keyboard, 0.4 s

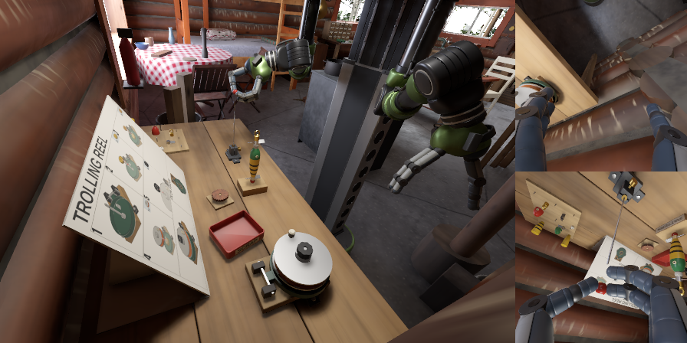R -52 246 739, -61 65 -46, 76 33 -56, 9, tips 0 -12 130, 12 15 135, -12 13 131. L 388 284 354, -8 96 -26, 96 1 -26, 126, tips 0 75 145, 12 -74 147, -12 -74 147. Base. Camera 1318, 5 59 81, 100 -9 0

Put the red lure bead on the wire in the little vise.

R> d1 f6 x3
